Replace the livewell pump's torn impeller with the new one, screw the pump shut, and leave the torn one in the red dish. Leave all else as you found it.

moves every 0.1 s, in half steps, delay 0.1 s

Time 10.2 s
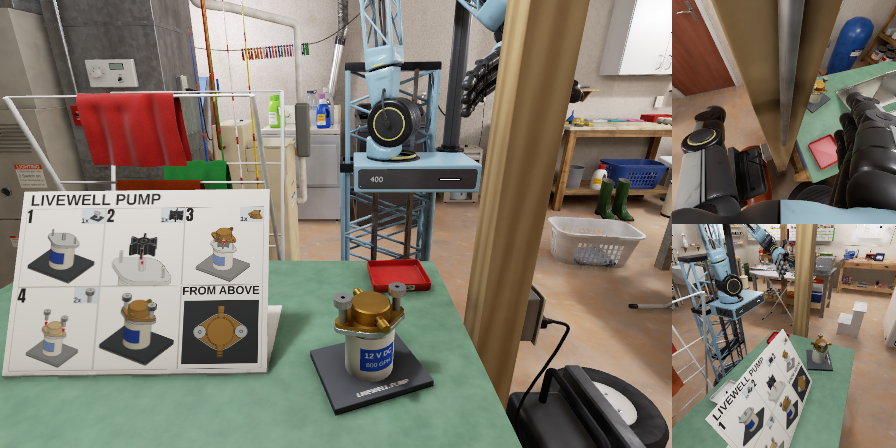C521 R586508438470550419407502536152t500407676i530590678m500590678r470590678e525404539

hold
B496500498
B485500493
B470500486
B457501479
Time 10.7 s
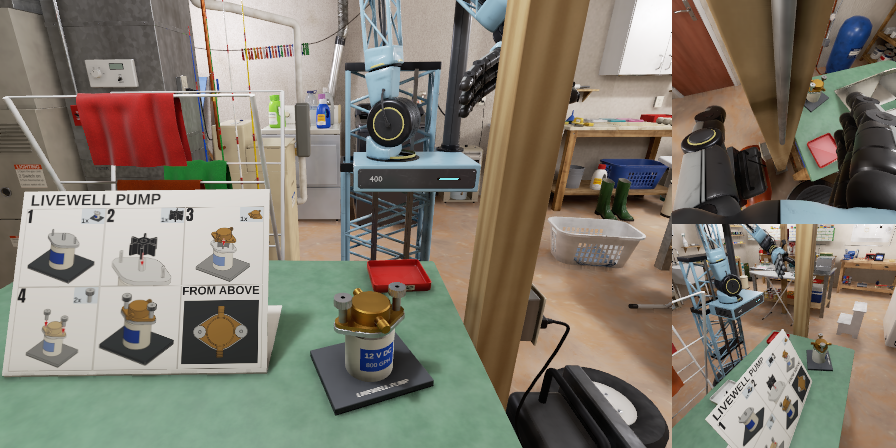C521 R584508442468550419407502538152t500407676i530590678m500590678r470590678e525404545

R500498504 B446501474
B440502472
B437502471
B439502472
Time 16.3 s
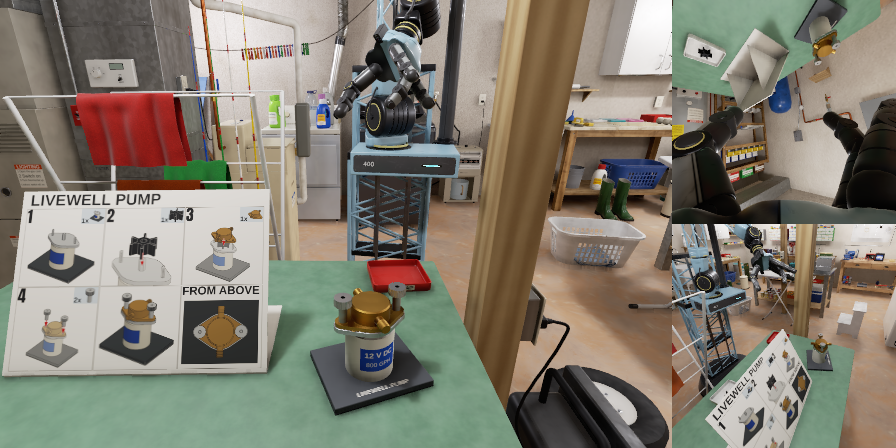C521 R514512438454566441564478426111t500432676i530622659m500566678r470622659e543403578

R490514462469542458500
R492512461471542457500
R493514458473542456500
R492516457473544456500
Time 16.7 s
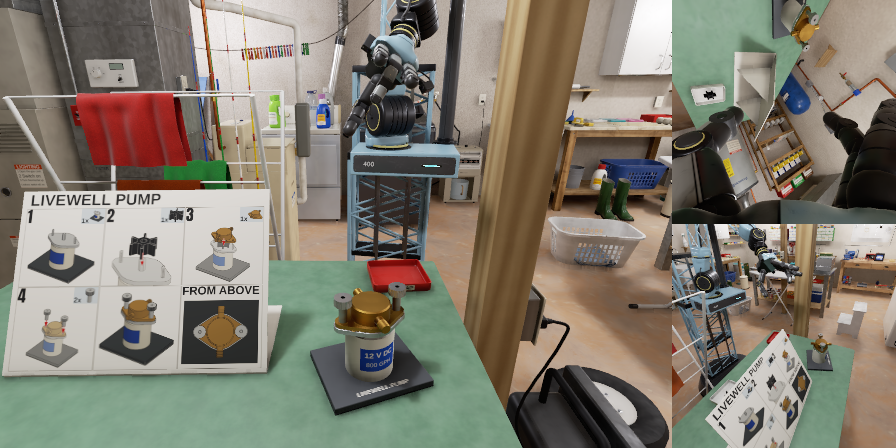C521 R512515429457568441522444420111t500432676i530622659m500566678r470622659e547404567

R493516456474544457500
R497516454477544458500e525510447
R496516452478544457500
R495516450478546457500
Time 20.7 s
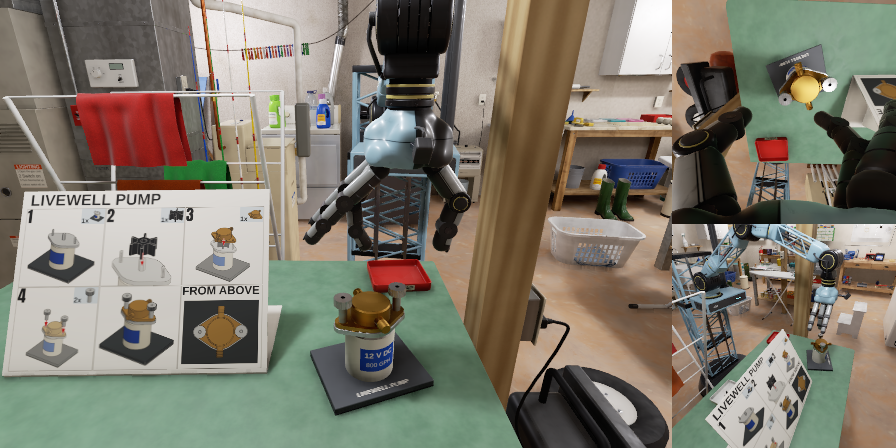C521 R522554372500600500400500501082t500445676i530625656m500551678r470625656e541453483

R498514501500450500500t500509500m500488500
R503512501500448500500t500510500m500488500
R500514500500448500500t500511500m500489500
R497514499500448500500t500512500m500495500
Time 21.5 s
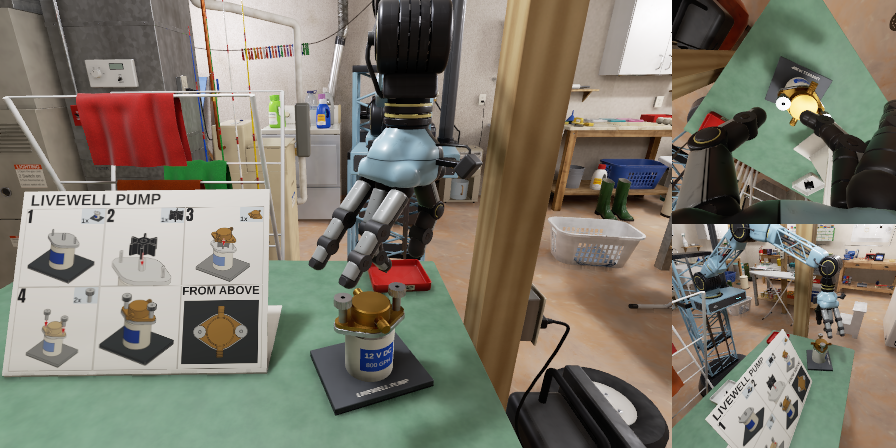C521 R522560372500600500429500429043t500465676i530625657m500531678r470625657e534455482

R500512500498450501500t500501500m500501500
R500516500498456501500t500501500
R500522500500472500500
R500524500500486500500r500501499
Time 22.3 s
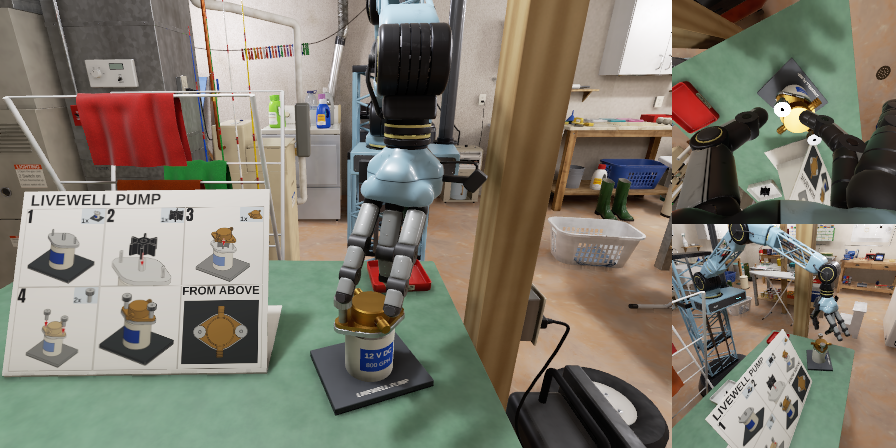C521 R522565372500600500455499411042t500466676i530624657m500532678r470625656e531456481

hold
hold
R501498502
hold
hold
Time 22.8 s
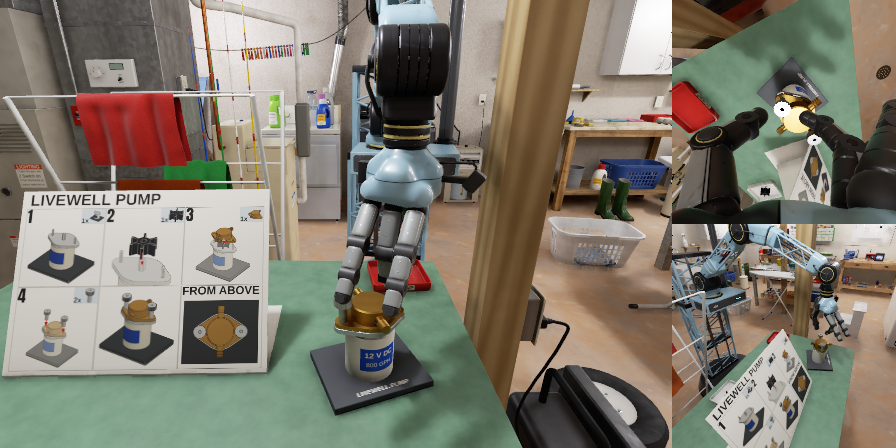C521 R522565372500600500455500411042t500466676i530624657m500532678r470625656e531456481

hold
R499514503
R499526503t500504500m500496500
R499534503502500499500t500505500
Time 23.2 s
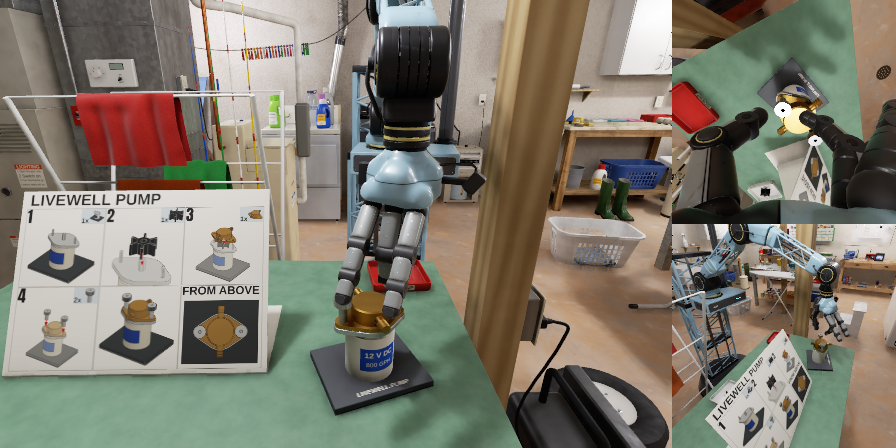C521 R522567373500600500455500411042t500466676i530624657m500531678r470625656e531456481

R498530501t500501500m500499500
R499518503t500504499i500498502m500493498r500497502
Rt500501500i500501499m500499500r500499500
Rt500503499i500499500m500496499r500500501
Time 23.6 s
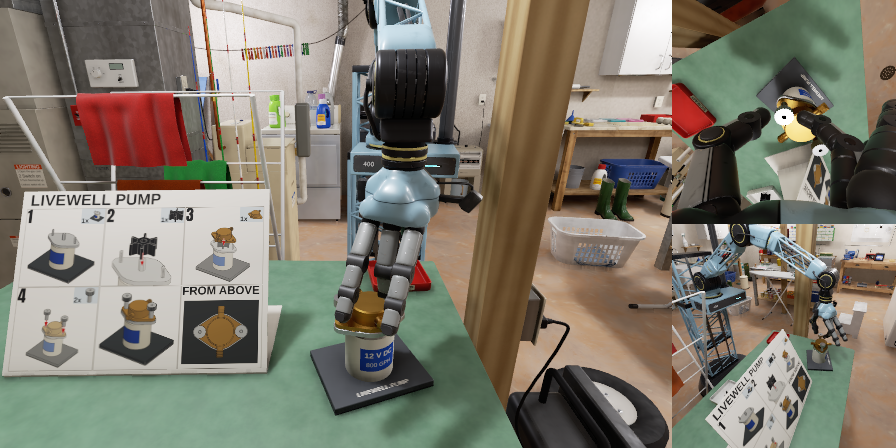C521 R521572373500600500455500411033t500470675i530624658m500526677r470623658e531458480

Rt500508498i500496503m500490497r500497503
Rt500502501i500501499m500499501r500501500
Rt500503501m500503502
R500500500t500502501r500502498
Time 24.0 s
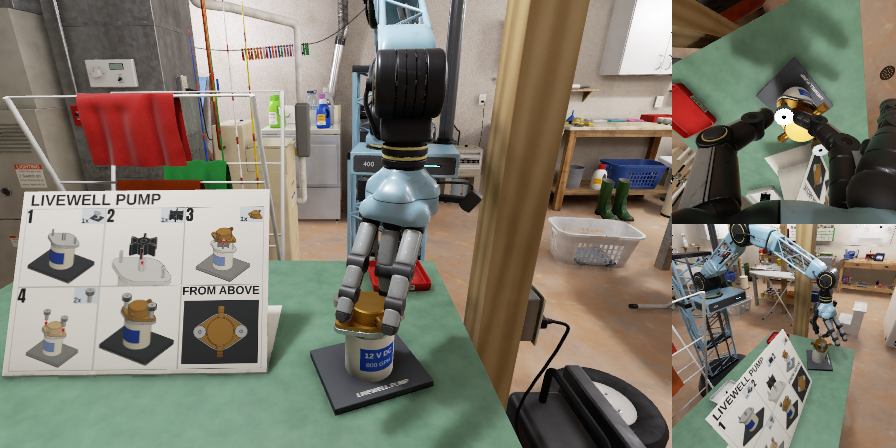C521 R521572373500600500455500411027t500474675i530623658m500524678r470624657e531458480

Rt500504500
Rt500502500m500499500
Rt500504499i500498502m500491498r500501499
Rt500509497i500493506m500483495r500499501
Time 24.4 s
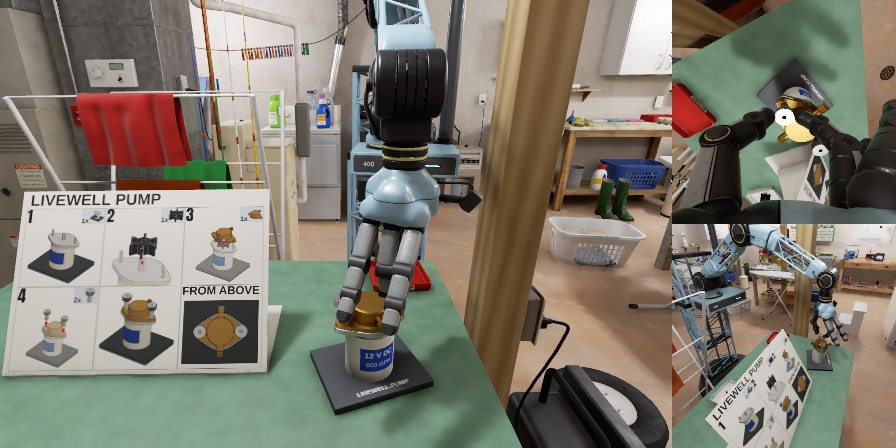C521 R522572373500600500455500411026t500476676i530624657m500525678r470621660e531458480

Rt500513495m500479492r500495504
Ri500492506r500493506
R500498500500494500500t500515495i500492506m500480492r500492506
R500498500500462500500t500514495i500492506r500493505
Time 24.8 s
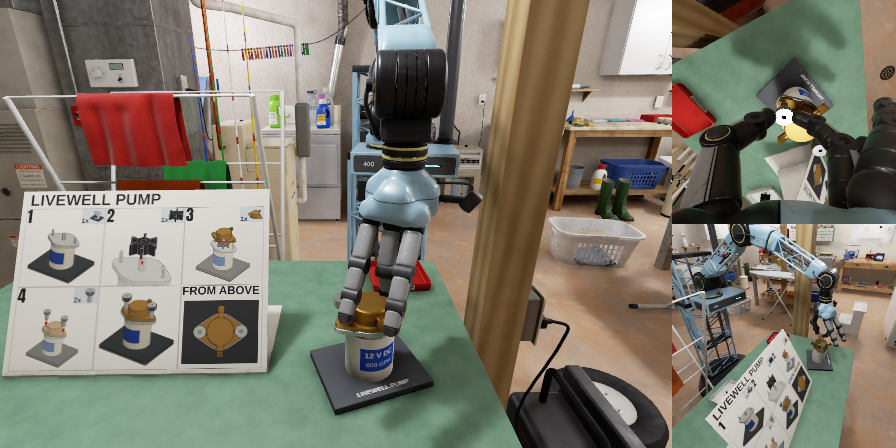C521 R521572373500600500455500411020t500477675i530616664m500521677r470615665e531458480

R498500501500430500500i500492505e469502506
R498500501500412500500i500492505r500499501
R498500501500408500500i500492505
R500500500500406500500i500492505
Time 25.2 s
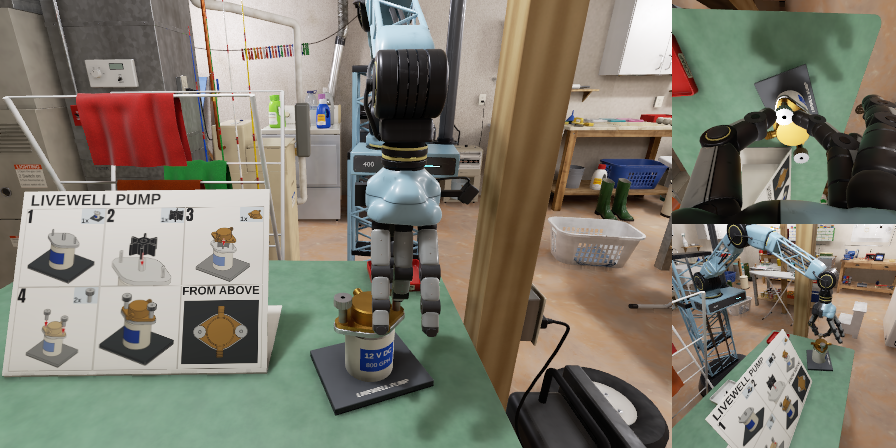C521 R522572373500600500503500400020t500478675i530606671m500521677r470607671e526459480

R500500500500408500500
R498500501500408500500
R498500501500408500500
R498500501500408500500
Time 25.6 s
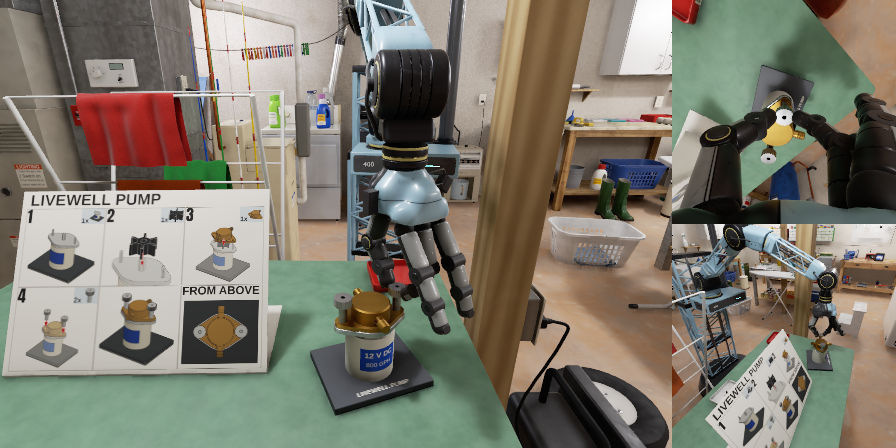C521 R522572373500600500564500423020t500478675i530599675m500521677r470608670e520460481

R498500501500408500500
R498500501500408500500
R498500501500408500500
R498500501500408500500
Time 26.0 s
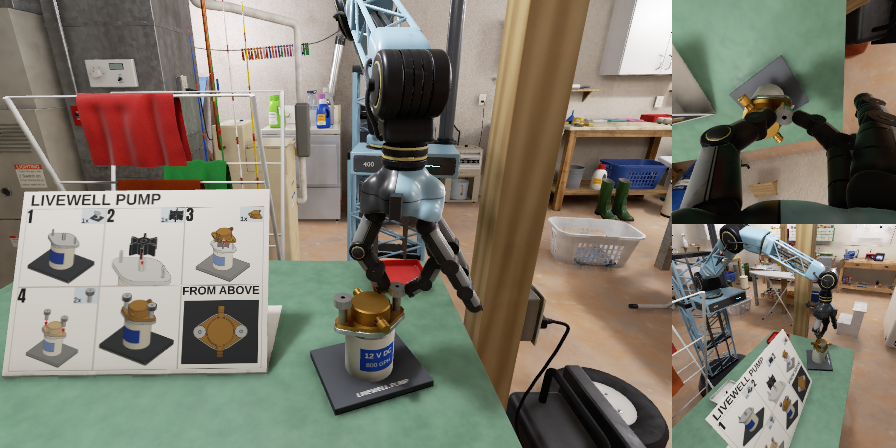C521 R522572373500600500598500478020t500478675i530599675m500521677r470608670e514462481

R498500501500408500500
R498500501500408500500
R499500503500408500500e467516502
R499500503500408500500
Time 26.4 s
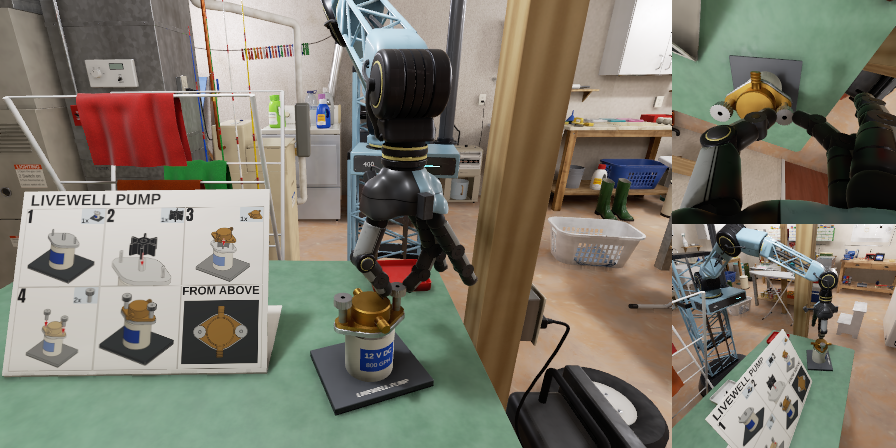C521 R522572373500600500586500550020t500478675i530599675m500521677r470608670e507465482

R498500501500408500500
R498500501500408500500
R499500503500414500500t500510497m500485495
R499500503500440500500t500503499m500495499
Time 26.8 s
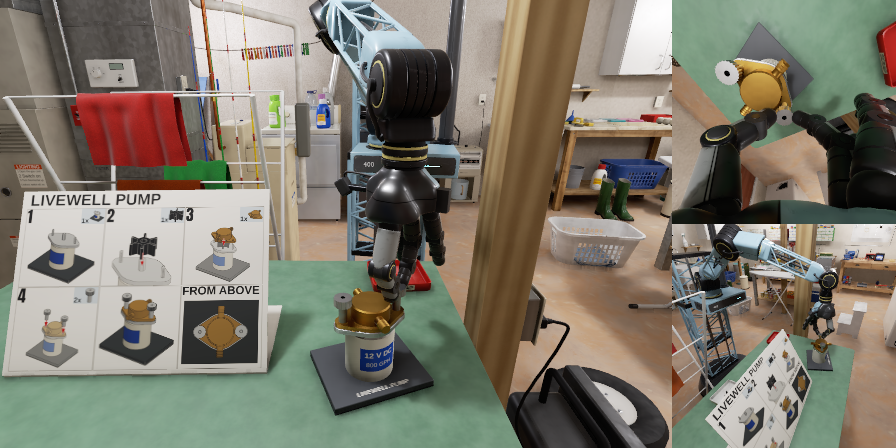C521 R522572373500600500539500592020t500478675i530599675m500521677r470608670e501468482

R499500503500470500500t500500499m500501500
R498502501500490500500t500500499
R498502501t500500499m500501500
Rm500501500
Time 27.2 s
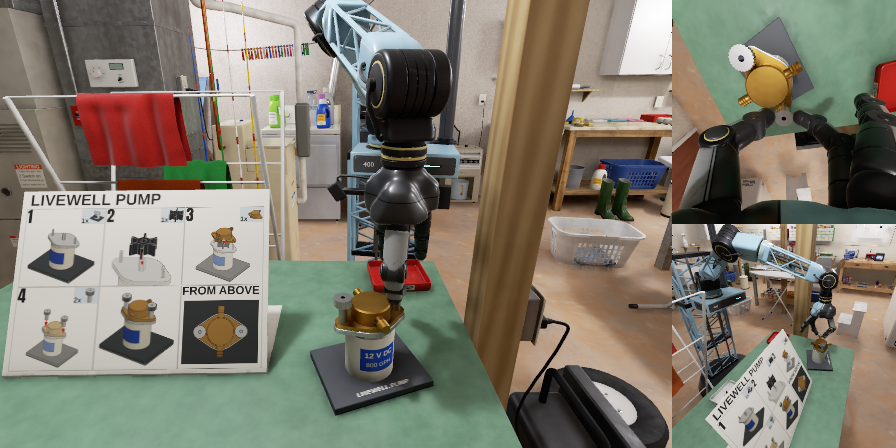C521 R521572373500600500525500597024t500476675i530599675m500523678r470608670e500469482

Rt500497500m500503500
R500500500500506500500
R500500500500538500500t500497500m500502500
R503498501500572500500i500508495r500505496
R503498501500592500500i500515491m500501500r500509494
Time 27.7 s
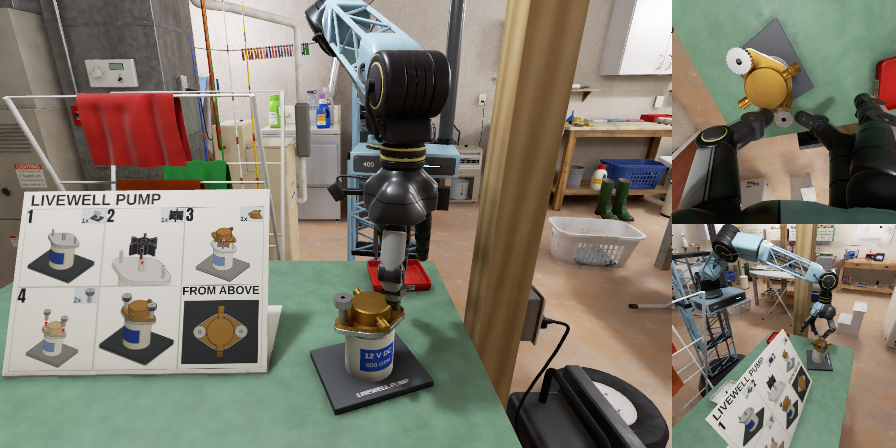C521 R521572373500600500542500591029t500473675i530599675m500525678r470608670e502467482

R503498501500596500500i500516490r500510493e522484499
R498500501500596500500t500499501i500514490r500511491
R500500500500594500500r500508493
R500498500500594500500i500505495r500505496
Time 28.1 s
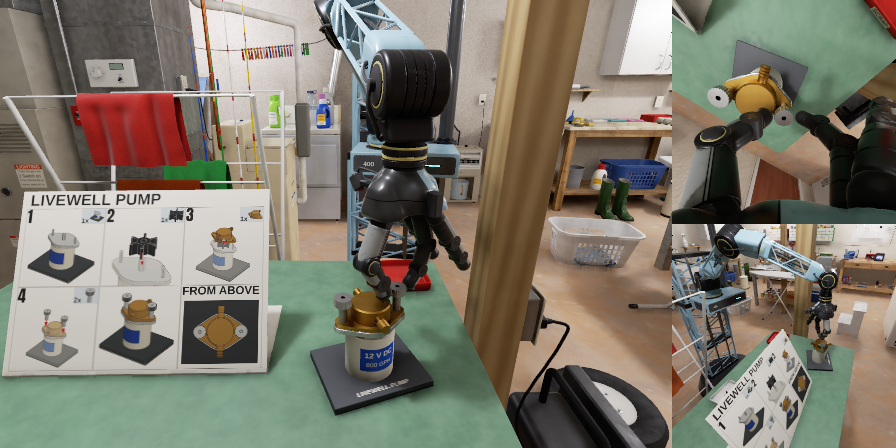C521 R521572373500600500590500545031t500472675i530618663m500526678r470619662e507464482

R502498499500594500500i500505496
R500500500500594500500i500505496r500505496
R500500500500594500500i500506494
R500498500500594500500r500501499
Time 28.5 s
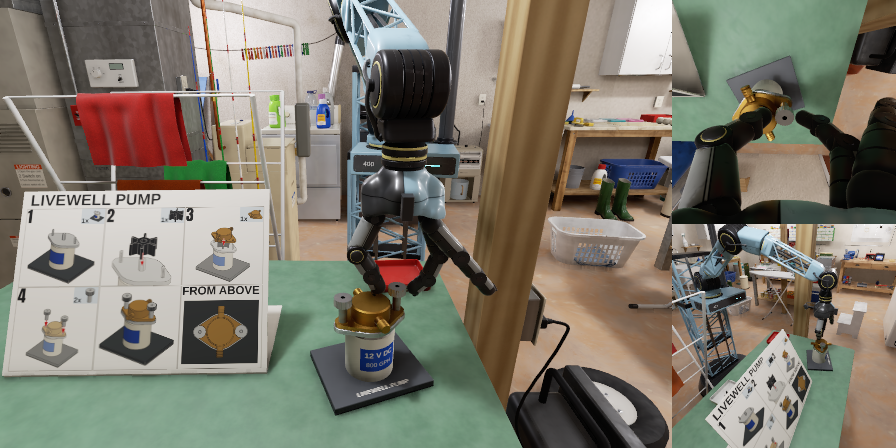C521 R522572373500600500598500479032t500471676i530621660m500526678r470624658e514461481

R500498500500594500500r500501499
R501500502500594500500r500502498
R501500502500594500500
R500498500500594500500
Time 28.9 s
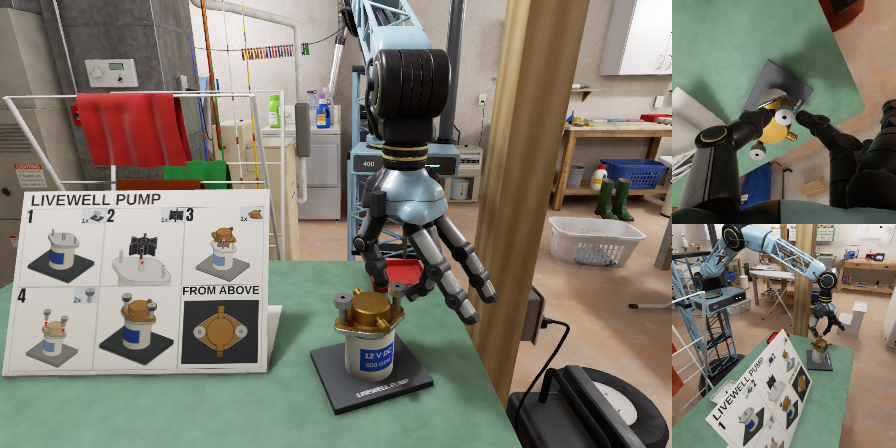C521 R521572373500600500569500428032t500471676i530624657m500526678r470623658e519460481

R500498500500596500500
R502500499500596500500
R500500500500594500500t500502500m500499500r500502498
R500500500500594500500t500505500m500496500
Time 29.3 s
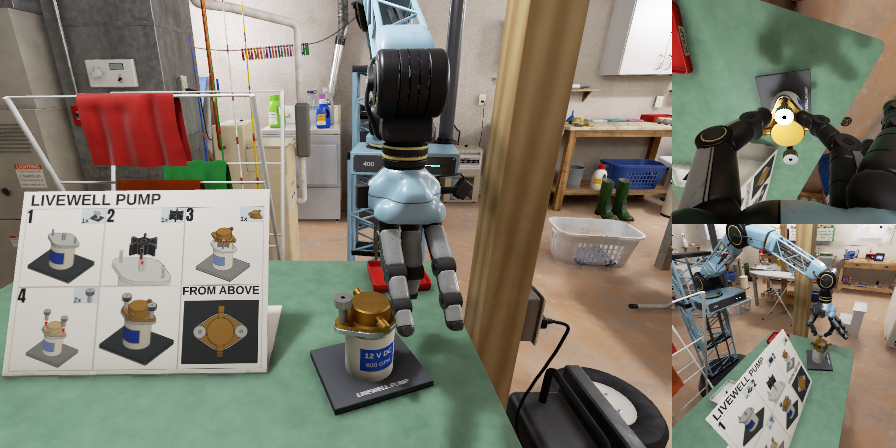C521 R522572373500600500499500400032t500471676i530624657m500526678r470623659e527458480

R500500500500588500500t500505500
R500500500500562500500t500505500m500496500
Rt500502499i500500501r500502498
R498500501500472500500t500505498i500498502m500493498r500500499e481500504
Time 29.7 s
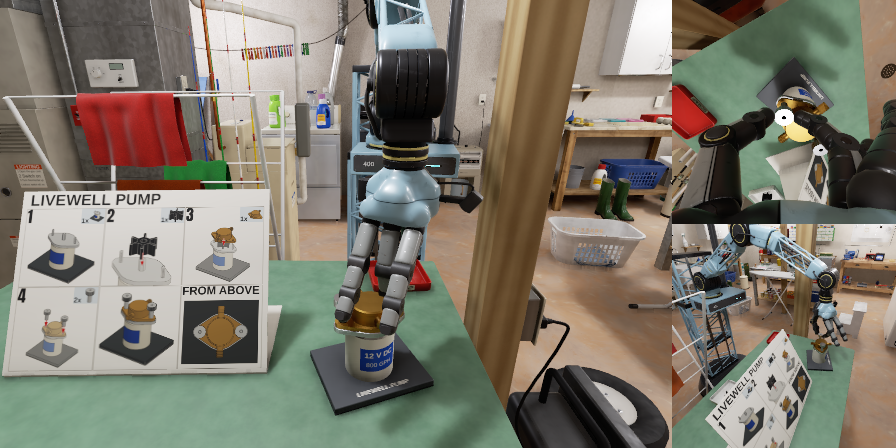C521 R522572373500600501451500413024t500475676i530624657m500523678r470622659e531458480

R500500500500430500500t500508497i500493506m500489496r500496503
R498500501500408500500t500508497i500490508m500488495r500493505
R500498500500404500500t500508497i500492506m500488496r500494505
R500498500500404500500i500496503r500496503
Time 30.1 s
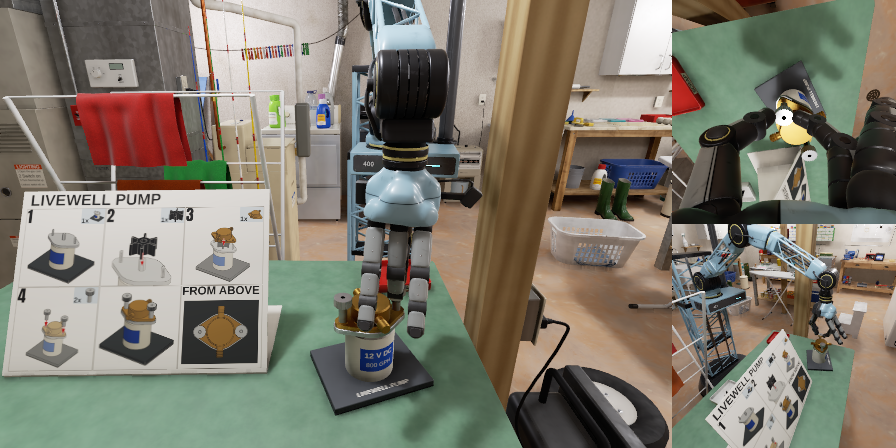C521 R522572373500600500486500401021t500477675i530614666m500521677r470614666e527459480

R498498501500406500500t500508498i500498501r500498501
R498498501500406500500
R498498501500404500500i500501499r500498501
R500500500500404500500r500495503
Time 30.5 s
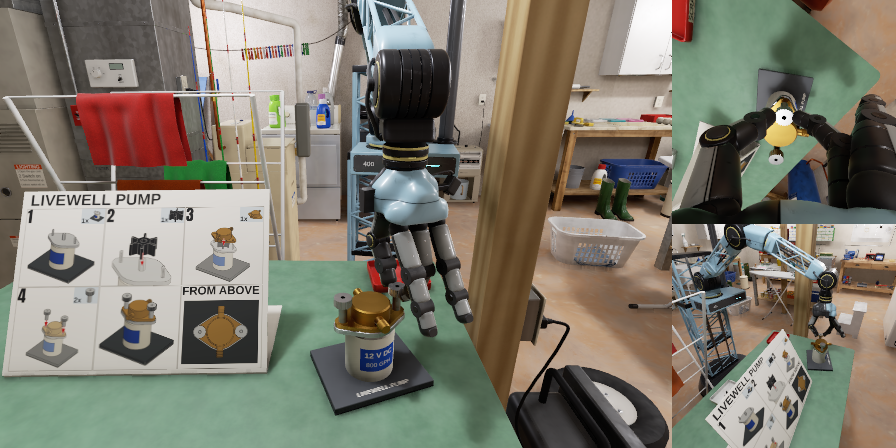C521 R522572373500600500558501419021t500477675i530604673m500521677r470608670e519460481

R500500500500406500500
R500500500500406500500r500495503
R500500500500406500500
R498500501500406500500
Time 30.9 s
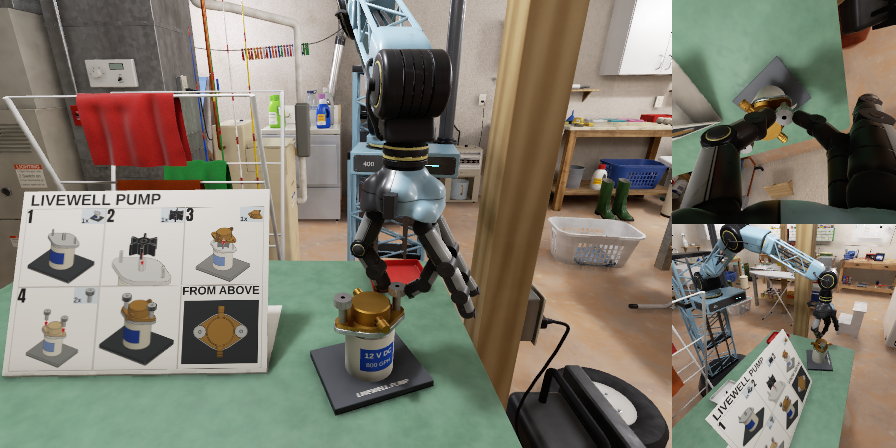C521 R522572373500600500594500466021t500477676i530603673m500521677r470604672e515461481

R498500501500404500500
R498500501500404500500
R500500500500406500500e465518503
R500500500500406500500
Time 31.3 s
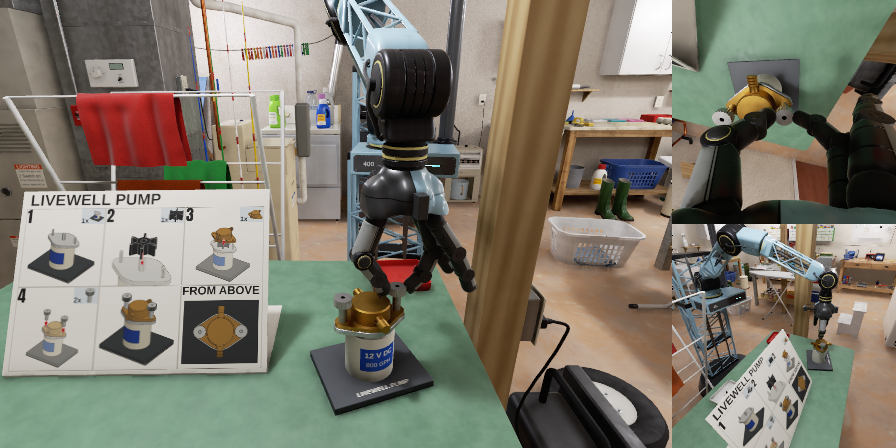C521 R522572373500600500594500533021t500477676i530603673m500521677r470603673e509464482

R498500501500406500500
R498500501500406500500
R499500503500410500500t500506498i500504498m500491497r500499500
R498500501500436500500t500502499i500501499m500497499
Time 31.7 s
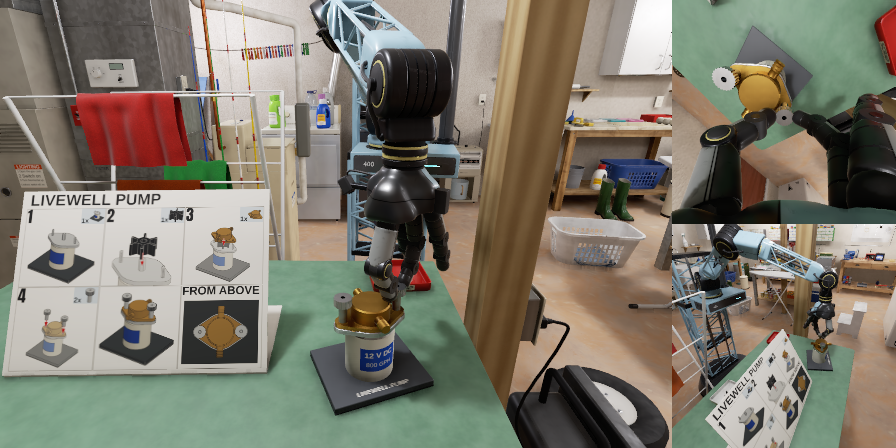C521 R522572373500600500553500585021t500477676i530603673m500521677r470602673e502467482

R501500502500468500500t500499500i500499500m500501500r500501500
R500500500500490500500i500499501
Rm500501500
Rt500499500m500501500
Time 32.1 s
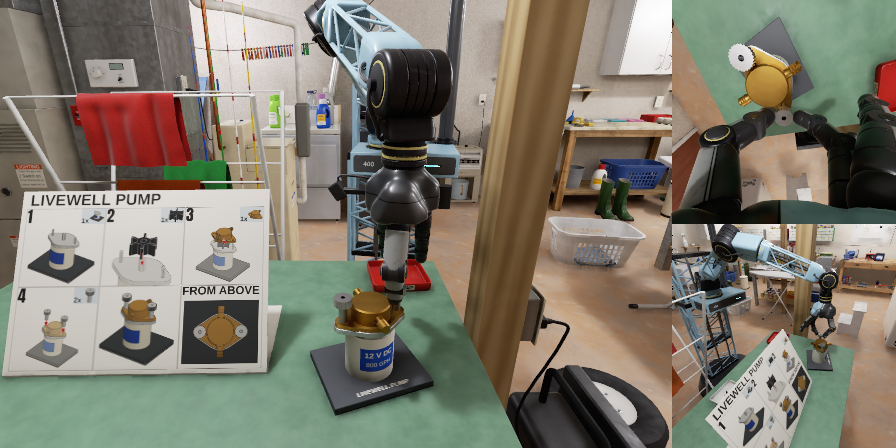C521 R522572373500600500525500597024t500476676i530603673m500523678r470604673e500469482

R501500502t500496500i500502499m500503500r500502498
Rt500495500m500503500r500502498
R500500500500518500500m500502500
R500500500500552500500t500498500i500509494m500501500r500510493
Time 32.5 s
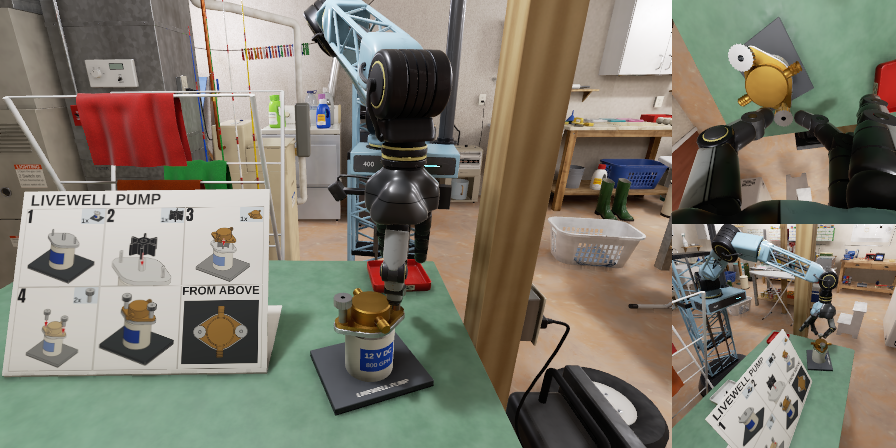C521 R522572373500600500525500597029t500473676i530606672m500525678r470604673e500469482

R500500500500582500500i500512491r500515490
R501498502500594500500i500509494m500501500r500515489
R500498500500596500500i500512490r500510492
R500500500500594500500i500509492r500505495e522488499
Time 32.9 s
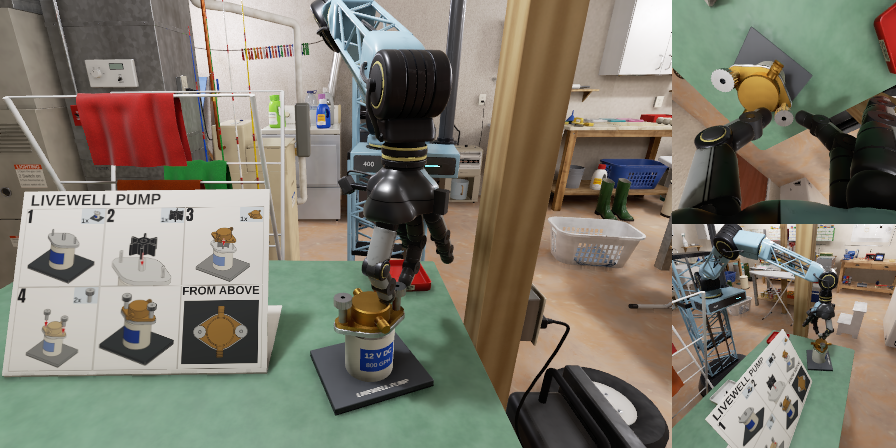C521 R522572373500600500574500567032t500471676i530615665m500526678r470619662e506465482

R502498499500594500500i500508493r500505496
R500500500500594500500
R500498500500594500500
R500500500500594500500r500504496
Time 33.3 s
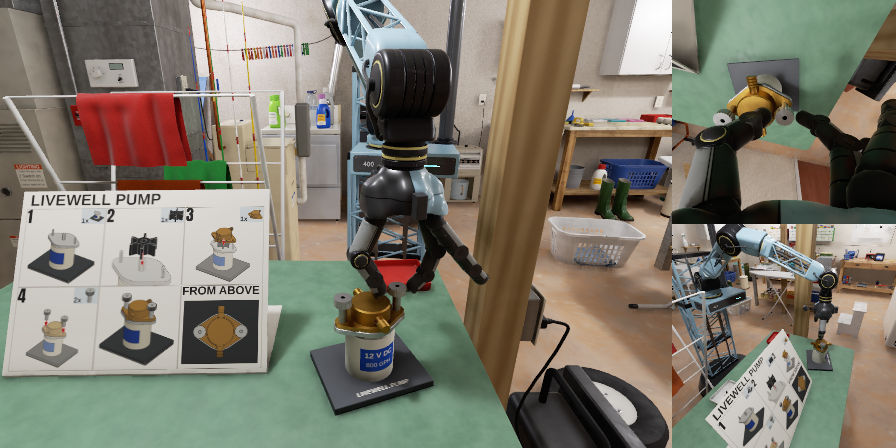C521 R522572373500600500600500506032t500471676i530624657m500527678r470621660e511463482

R500498500500594500500
R500498500500596500500r500503497
R501500502500594500500r500503497
R500500500500594500500
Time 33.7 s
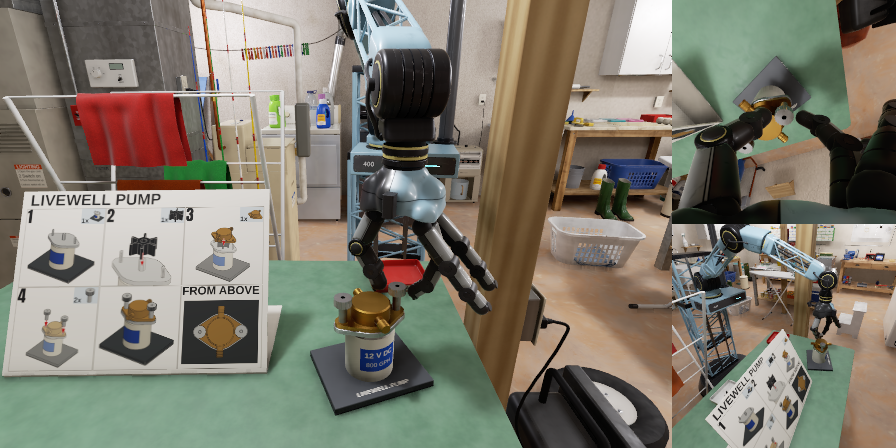C521 R522572373500600500586500449032t500471676i530624657m500527678r470621660e516461481

R500500500500594500500
R500498500500594500500r500503497
R500498500500594500500
R500498500500594500500
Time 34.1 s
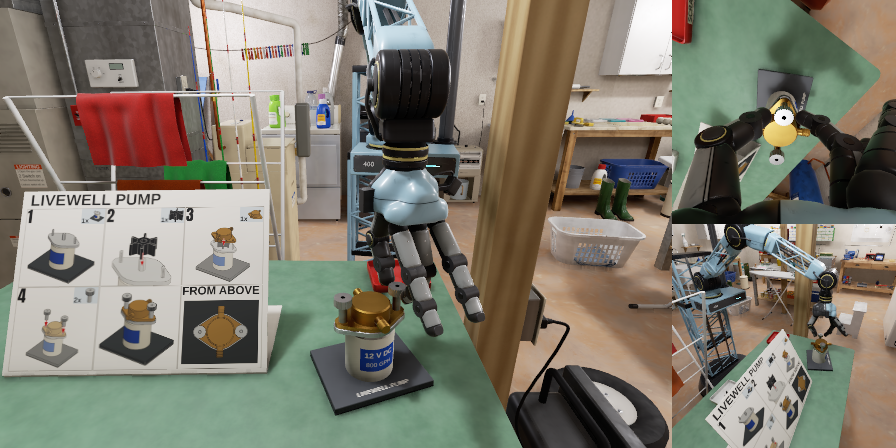C521 R522572373500600500535500406032t500471676i530624657m500527678r470620661e523459481

R500500500500594500500t500503500m500497500r500505495
R500500500500594500500t500505500m500495500r500505495
R501500502499580498500t500505500
R501500502500550500500t500502500m500499500
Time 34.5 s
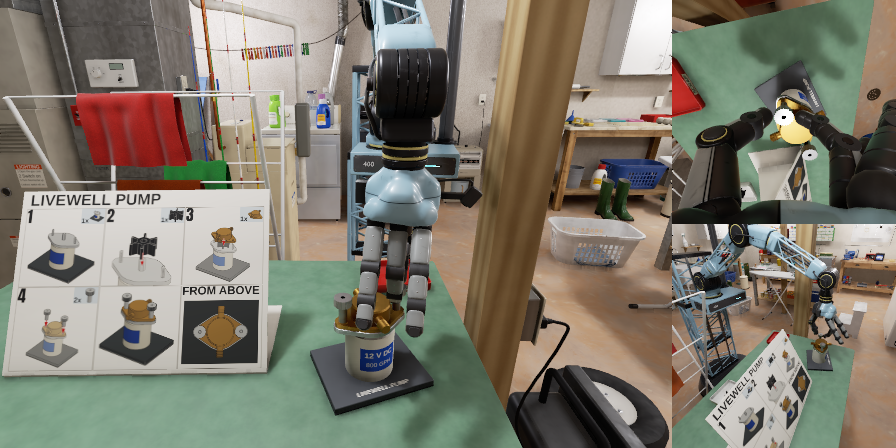C521 R521572373500600500461500408026t500474676i530624657m500523678r470619662e531458480

R498500501500506500500t500503499i500499501m500496499r500504496
R500500500500454500500t500506498i500493505m500490497r500501499
R498500501500418500500t500508497i500493506m500486495r500497502
R498500501500404500500i500492506m500488496r500495504e462504505
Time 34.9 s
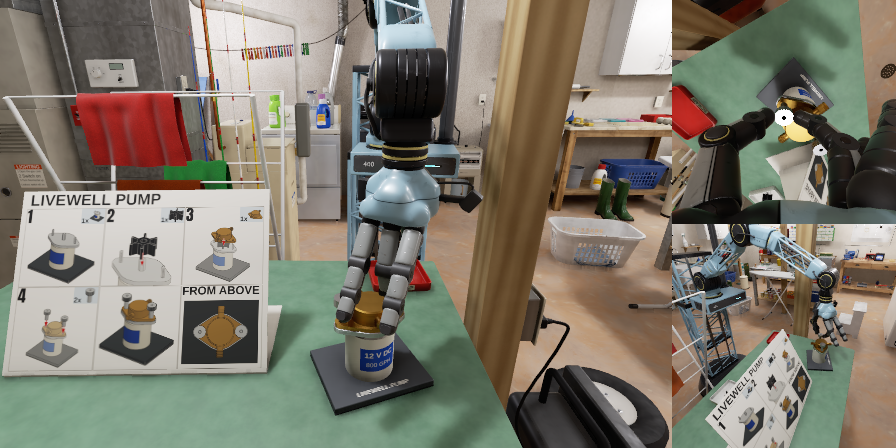C521 R522572373500600500467500405022t500476675i530620661m500521678r470617663e529458480

R500500500500404500500t500508498i500492506m500488496r500495504
R500500500500406500500i500492506r500497502
R500500500500406500500i500492505r500498502
R500500500500404500500i500492505r500498501
